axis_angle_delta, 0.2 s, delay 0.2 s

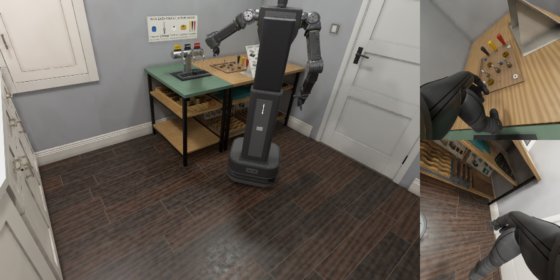R 163 -300 661, -7 -18 -98, 99 13 -10, 81, tips 13 -10 103, 18 89 104, 3 90 105, -11 90 102, -24 88 86. L 434 507 934, 1 1 -100, -96 27 -1, 19, tips 13 -18 90, 14 -61 91, 5 -37 62, -9 -33 55, -18 -33 50. Base. Camera -1851 20 1515, 82 18 -55, 24 -97 5

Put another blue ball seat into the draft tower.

right position: 0.0 0.0 0.0; thumb: 0.0 0.0 0.0; index: 0.0 0.0 0.0; middle: 0.0 0.0 0.0; ring: 0.0 0.0 0.0; little: 0.0 0.0 0.0
left position: 4.9 -7.0 -4.5; rotation: -0.07 -0.04 -1.00 10.7; gripper: 1.9; thumb: 0.0 0.0 0.0; index: 0.0 0.0 0.0; middle: 0.0 0.0 -0.1; little: 0.0 0.0 0.0
base: 0.0 0.0 0.0
